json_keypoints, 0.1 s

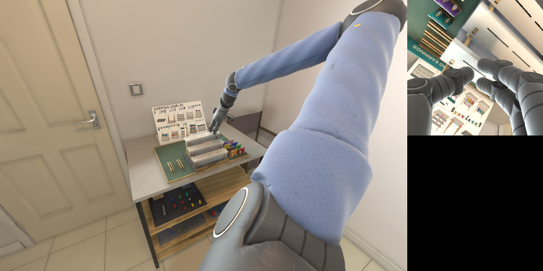R 454 -912 207, 38 -21 -90, 1 98 -22, 3, tips 0 -13 175, 15 12 177, -15 12 177. Base. Head -62 28. Camera 94 -89 653, 41 -77 -48, -88 -47 0
{"arm": {"points": [408.1, -887.0, 314.9, 454.0, -922.7, 209.3, 454.3, -900.8, 204.4], "thumb": [0.0, -12.8, 174.9], "index": [15.2, 12.2, 177.3], "middle": [-15.2, 12.2, 177.3]}, "base": [0.0, 0.0, 0.000], "head": [-1.083, 0.495]}

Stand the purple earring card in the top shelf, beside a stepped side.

{"arm": {"points": [397.4, -912.2, 317.7, 436.8, -947.3, 208.9, 443.9, -918.3, 206.3], "thumb": [0.0, -17.0, 176.7], "index": [15.2, 15.3, 178.8], "middle": [-15.2, 15.4, 178.8]}, "head": [-1.082, 0.495]}
